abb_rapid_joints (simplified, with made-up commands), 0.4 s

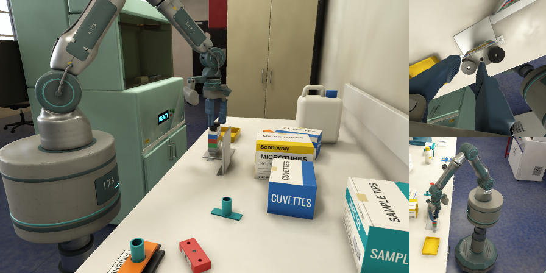R joints -33 29 109 0 42 -100, 464 281 120, 0 1 -100, -73 -68 -1, 35. Torso joints 254. Camera 626 -776 399, -17 94 -30, 98 18 -1
MoveAbsJ [-32.9,28.6,108.7,0.2,42.3,-100.2], v10, fine, tool0;
g_MoveTo 35.2;
Set_torso [254.2];

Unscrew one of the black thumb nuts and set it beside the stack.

MoveAbsJ [-34.7,29.2,107.6,-0.2,42.9,-42.9], v40, fine, tool0;
